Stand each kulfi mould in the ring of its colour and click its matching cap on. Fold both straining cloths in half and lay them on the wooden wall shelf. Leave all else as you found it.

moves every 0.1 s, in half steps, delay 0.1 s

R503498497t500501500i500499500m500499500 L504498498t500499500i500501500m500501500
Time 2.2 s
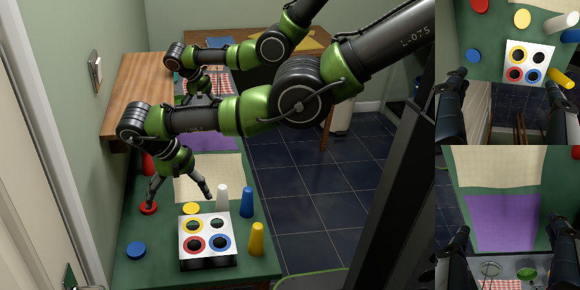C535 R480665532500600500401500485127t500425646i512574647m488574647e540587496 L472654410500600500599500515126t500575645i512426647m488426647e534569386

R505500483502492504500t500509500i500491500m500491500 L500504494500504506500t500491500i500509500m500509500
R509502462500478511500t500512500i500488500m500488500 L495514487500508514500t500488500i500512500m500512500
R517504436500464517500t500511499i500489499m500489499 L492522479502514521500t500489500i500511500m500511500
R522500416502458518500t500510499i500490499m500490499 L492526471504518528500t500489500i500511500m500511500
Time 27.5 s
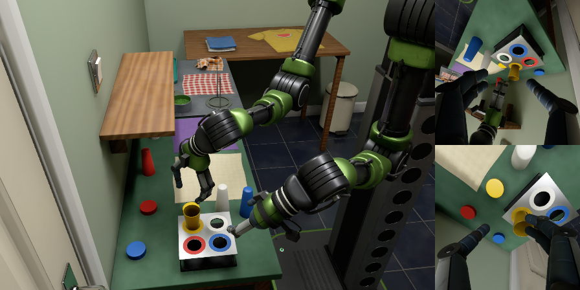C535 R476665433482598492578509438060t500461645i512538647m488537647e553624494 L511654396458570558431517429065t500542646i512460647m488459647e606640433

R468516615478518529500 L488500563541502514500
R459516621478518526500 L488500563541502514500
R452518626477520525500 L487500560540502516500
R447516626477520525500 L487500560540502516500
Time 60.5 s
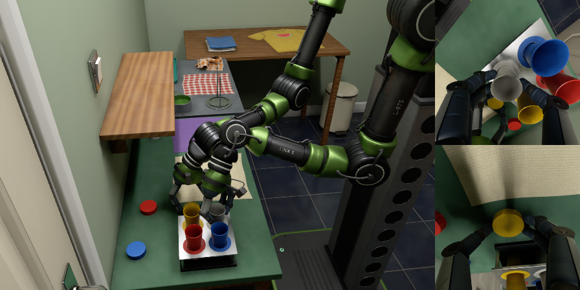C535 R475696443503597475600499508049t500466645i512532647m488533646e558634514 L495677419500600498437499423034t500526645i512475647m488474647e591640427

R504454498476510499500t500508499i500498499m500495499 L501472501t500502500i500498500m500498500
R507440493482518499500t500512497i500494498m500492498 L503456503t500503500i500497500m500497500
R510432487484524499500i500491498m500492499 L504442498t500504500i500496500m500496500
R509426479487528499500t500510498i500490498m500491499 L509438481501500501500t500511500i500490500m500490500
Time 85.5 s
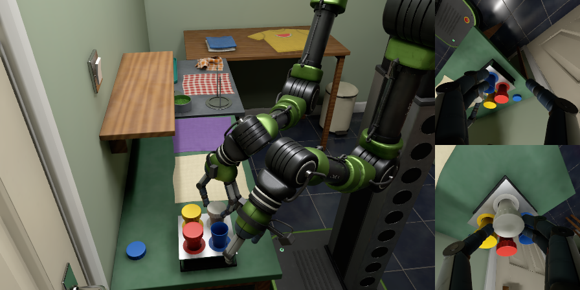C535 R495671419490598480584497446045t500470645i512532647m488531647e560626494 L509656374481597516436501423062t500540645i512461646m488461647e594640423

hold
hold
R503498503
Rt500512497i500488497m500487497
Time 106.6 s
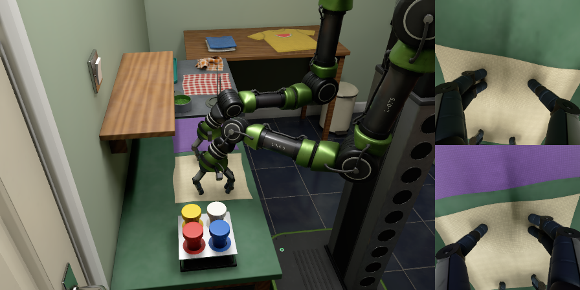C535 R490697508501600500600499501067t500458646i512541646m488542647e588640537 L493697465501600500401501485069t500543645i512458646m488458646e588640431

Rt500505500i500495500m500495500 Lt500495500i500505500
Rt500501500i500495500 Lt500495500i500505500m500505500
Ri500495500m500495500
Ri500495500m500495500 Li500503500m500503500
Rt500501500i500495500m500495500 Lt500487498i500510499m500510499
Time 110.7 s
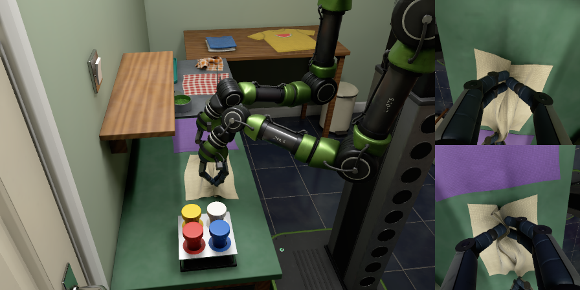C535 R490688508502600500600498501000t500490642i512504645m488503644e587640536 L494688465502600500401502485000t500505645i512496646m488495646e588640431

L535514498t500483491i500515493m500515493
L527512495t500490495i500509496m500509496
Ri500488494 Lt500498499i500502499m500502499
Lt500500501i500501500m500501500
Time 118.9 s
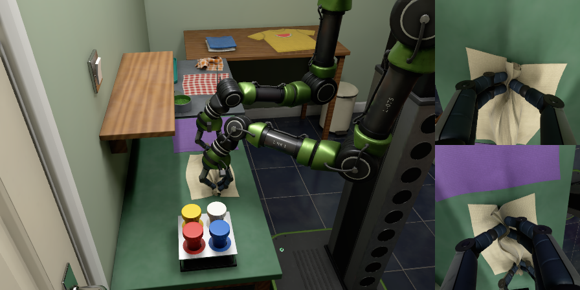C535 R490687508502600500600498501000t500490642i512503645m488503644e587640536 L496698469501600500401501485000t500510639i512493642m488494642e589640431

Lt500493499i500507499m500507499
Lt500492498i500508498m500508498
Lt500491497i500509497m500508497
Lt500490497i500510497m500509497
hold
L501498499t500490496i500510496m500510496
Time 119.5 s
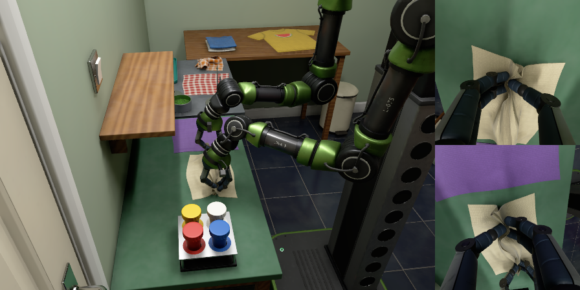C535 R490687508502600500600498501000t500490642i512503645m488503644e587640536 L496698469501600500401501485000t500509641i512495644m488495644e589640431

L501490499t500489495i500511495m500511495
L500478497
L498462496
L498452490
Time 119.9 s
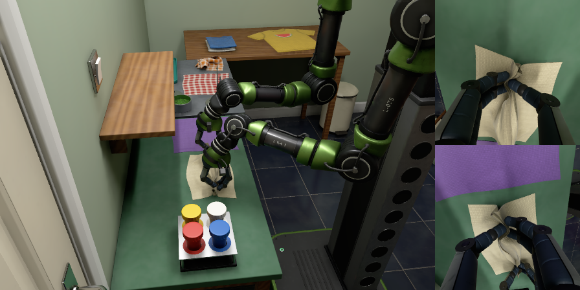C535 R490688508502600500600498501000t500490642i512503645m488503644e587640536 L495695469502600500401502485000t500509641i512495644m488496644e589640431

L497446486
L497458486
hold
hold
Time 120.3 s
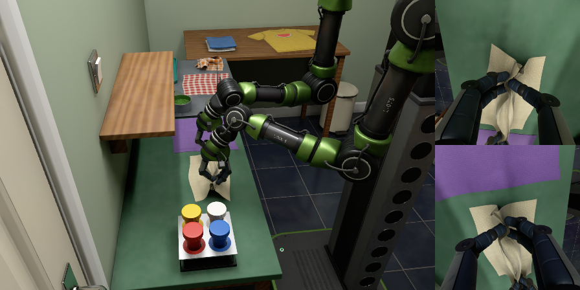C535 R490687508502600500600498501000t500490642i512503645m488503644e587640536 L495688467502600500401502485000t500509641i512495644m488496644e588640431

hold
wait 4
R499480499500500503500 L499480499
R497456497 L496456496500500503500
R493422493499500507500 L491422495500500508500
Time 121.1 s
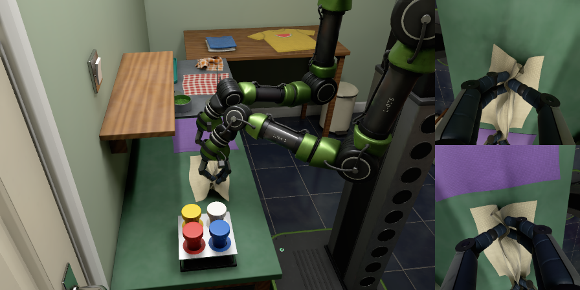C535 R489685508501600500600499501000t500490642i512503645m488503644e587640536 L494685466501600500401501485000t500509641i512495644m488496644e588640431

R488396492499500510500 L490398490499498510500
R487378490499500513500 L487380488499498513500
R486372489499502516500 L485372486498498514500
R487370488499502518500 L485370486498498517500
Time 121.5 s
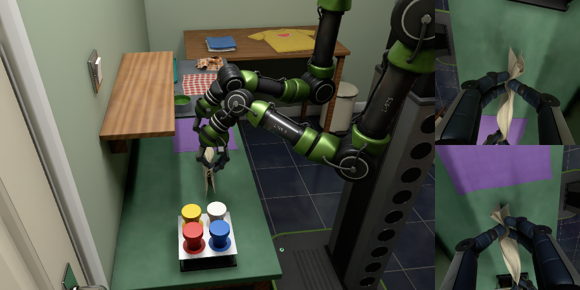C535 R487668506496600500600504501000t500490642i512503645m488503644e584640535 L492669465495600500401495484000t500509641i512495644m488496644e586639432

R487368488499502518500 L485368486498498517500
R488368486499502518500 L488368486498498517500
R490368488499502516500 L488368486498500517500
R490368488499504516500 L488368486498500517500
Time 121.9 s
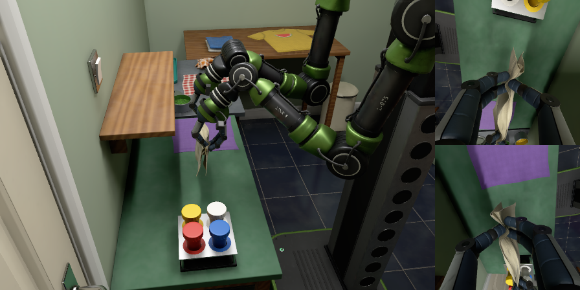C535 R484643504483599499599517500000t500490642i512503645m488503644e576640532 L488643462483599498403483483000t500509641i512495644m488496644e580638435

R488368489499504516500 L488370486498498517500
R483372489499506516500 L484372488498498517500
R474376489500504517500 L476376488498498517500
R459388488500504517500 L459388488498500517500
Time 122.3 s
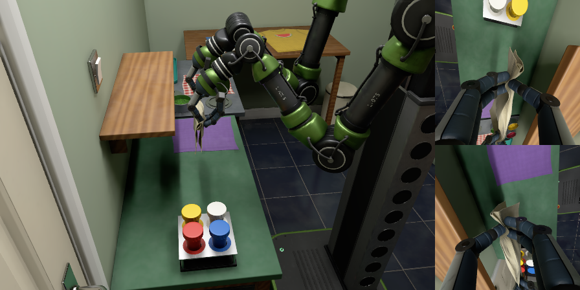C535 R481623502475597499597525497000t500490642i512503645m488503644e563637525 L486623460474597497405474483000t500509641i512495644m488496644e570635440

R439402489499502518500 L440404487498500517500
R420430488499502518500 L420430488498500520500
R406456488499500518500 L408456487498500520500
R403488488499498518500 L403486488498500517500
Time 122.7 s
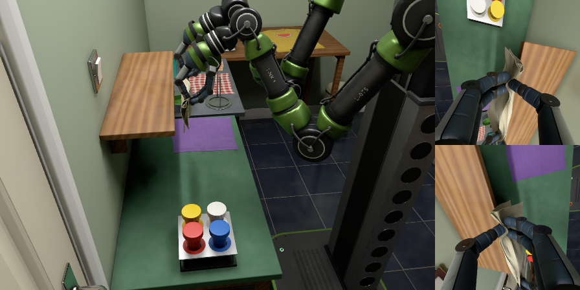C535 R470608500465594499594535496000t500490642i512503645m488503644e550632520 L474608458464593496408464483000t500509641i512495644m488496644e558630443

R405508490499496516500 L405508487499500516500
R411526490499496513500 L409524488499500513500
R413534490499496510500 L413534490499500510500
R419538489500496508500 L418538491500500508500
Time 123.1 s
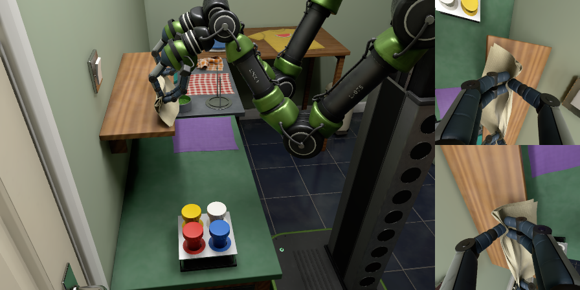C535 R453609498458591498591542497000t500490642i512503645m488503644e546630520 L457609456457590495411457483000t500509641i512495644m488496644e553628442

R423538491499494507500 L422538489
R428536492500494506500 L426536491500500506500
R433532492 L433534492
R446526493500496503500 L446526493
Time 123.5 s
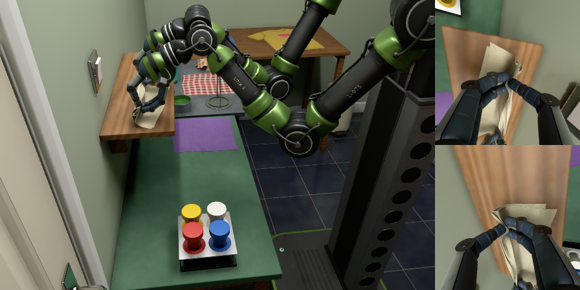C535 R439615497455589497589545500000t500490642i512503645m488503644e542628520 L443615455454589495413454484000t500509641i512495644m488496644e550626441

R460518495 L462518494
L479508496
R493502499499498501500 L493502499
hold
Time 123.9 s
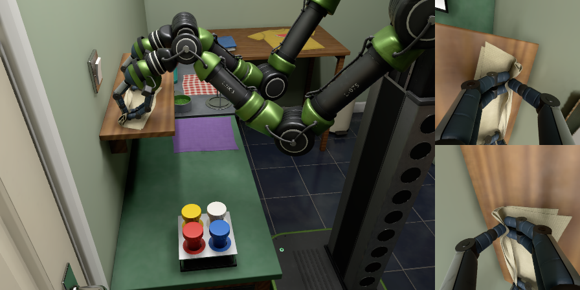C535 R432618496454589496589546501000t500490642i512503645m488503644e540627521 L436618454454589495413454484000t500509641i512495644m488496644e547624440

hold
hold
R499496499i500489495 L499498499i500510496m500510496
R494494500t500503498i500500499m500501499 L496496499t500499500i500499500m500499500
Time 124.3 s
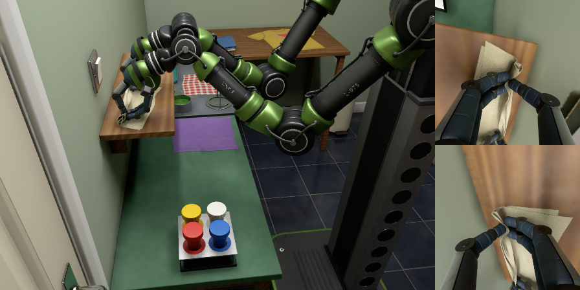C535 R432618496454589495589546501000t500490642i512503645m488503644e540627521 L436618454454589495413454484000t500509641i512495644m488496644e547624440

R493492499t500482503i500522503m500522503 L494494497t500519504i500478503m500478503
R493492499t500470504i500532503m500533503 L496492499t500531504i500469503m500465503
R496488499t500469503 L499488499t500531503m500470502
R500484500i500527499m500524499 L503484500i500475500m500477500
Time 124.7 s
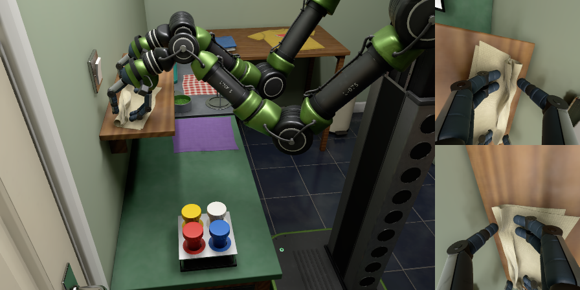C535 R430617496454588495589546502045t500465646i512526647m488528647e538626520 L435617454453588495413453483047t500536646i512473647m488471647e546623440

R506480500i500524499m500520499 L506480500i500478499m500481499
R513472501i500521498m500517499 L511472500i500480499m500484499
R526460502i500516499m500512499 L526462502i500485499m500488499
R543452505t500499500i500505499m500501500 L543452505i500496500m500499500
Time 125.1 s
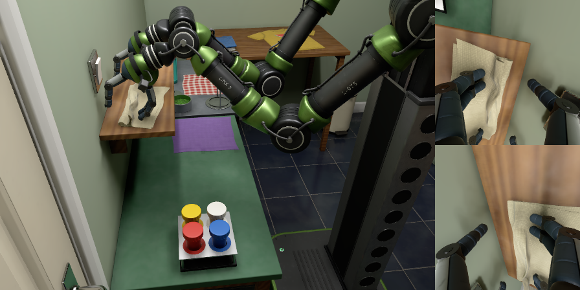C535 R432613496454589496589546502076t500457646i512550646m488548646e537625520 L436613454454589495413454484076t500543646i512450646m488452646e545622441

R568454507499504501500i500495501m500495501 L568452507i500505501m500504501
R588462509496506502500i500492501 L588458509i500508501m500506501
R604472510493506502500i500493501 L604470510
R611476511494504500500m500498500 L611478511
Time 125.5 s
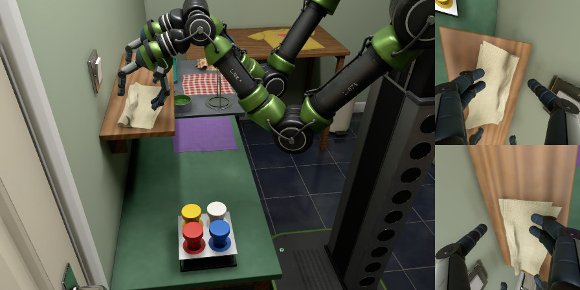C535 R445606497453588495588547498072t500456646i512545646m488544647e542628520 L449605455453588495413453484071t500544646i512455647m488456647e549625442

R612484513496504499500 L611484511
R608488511 L605488511501500499500
R594494509499502499500 L592492510
R574496507 L575494508
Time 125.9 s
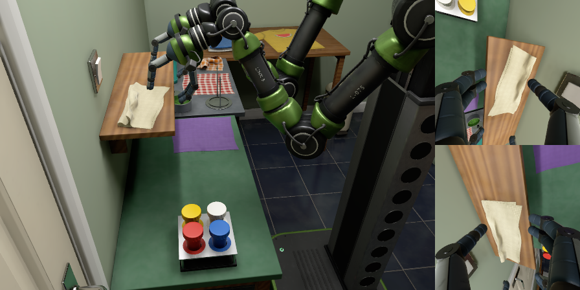C535 R463603500453588494588547496070t500456646i512543647m488543647e551633521 L467603457453588496413453483070t500544646i512457647m488457647e558630442

R547498503 L547498506
R523498502500500500500
L506500500
hold
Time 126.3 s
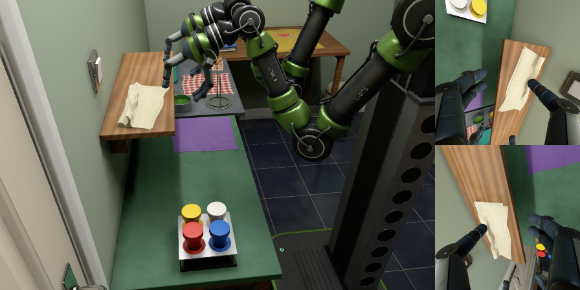C535 R469603500453588494588547496070t500456646i512543647m488543647e555634522 L473603458454589496413454483070t500544646i512457647m488457647e561631443

hold
R517522502501500496500 L518524501500500497500
R533548503503498491500 L534550505501500493500
R547578506502498486500 L550578506501500487500
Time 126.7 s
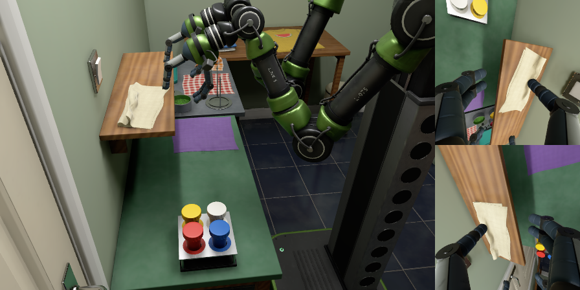C535 R470607500455589494589545496070t500456646i512543647m488543647e558635523 L475606458455589496412455483070t500544646i512457647m488457647e564633442

R552592506501498484500 L552590506501502484500
R551606507502498483500 L552606506502502483500
R547616506504498482500 L550616506501502482500
R543626505505498477500 L544624506501500479500
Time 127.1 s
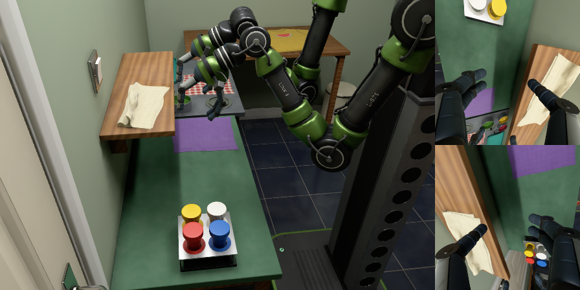C535 R479624501464593495593536498070t500456646i512543647m488543647e572639529 L484624459464593497408464484070t500544646i512457647m488457647e577637436

R537630505504498476500 L537628505502500477500
R531632505504498476500 L530632503504500476500
R526634505504498476500 L524634501504500476500
R523634505504498476500 L521636501502500477500
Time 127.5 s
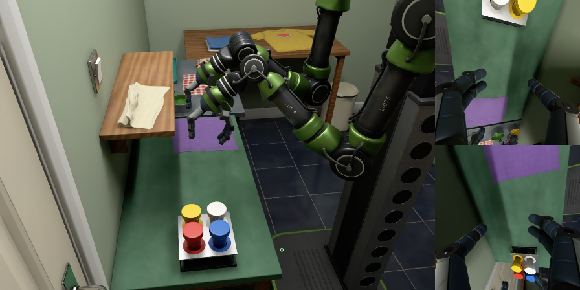C535 R485647502478597497597522500070t500456646i512543647m488543647e583640534 L489647460478597498404478483070t500544646i512457647m488457647e587639432

R520634502504498476500 L518634501502500477500
R517630502504498476500 L514630502502502477500
R514624502504498479500 L513626501502502477500
R511614503504498482500 L508616500502500480500
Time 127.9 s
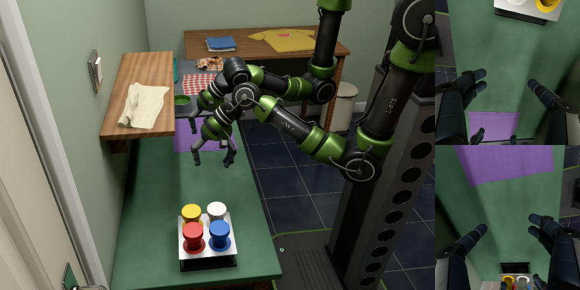C535 R488673503494600499600506501070t500456646i512543647m488543647e586640536 L493673460493600499402493484070t500544646i512457647m488457647e590640430

R510602501502498483500 L508604500502500483500
R509584503502498486500 L506582500501500487500
R506562503501500490500 L504562501501500490500
R504536501 L503538500
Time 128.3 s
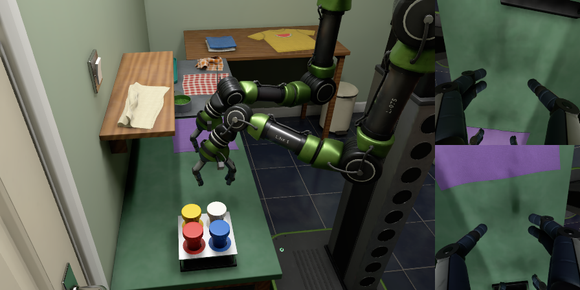C535 R490686503501600500600499502070t500456646i512543647m488543647e586640536 L493686460501600500401501484070t500544646i512457647m488457647e590640430

R503516500
L503504500
hold
hold
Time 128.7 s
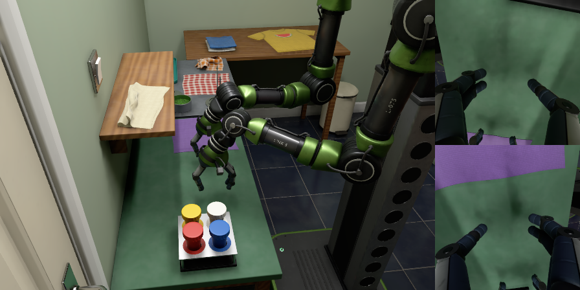C535 R490689503502600500600498502070t500456646i512543647m488543647e586640536 L494689460502600500401502483070t500544646i512457647m488457647e589640430

hold
B500494500
B500483500
B500471499
B499460499
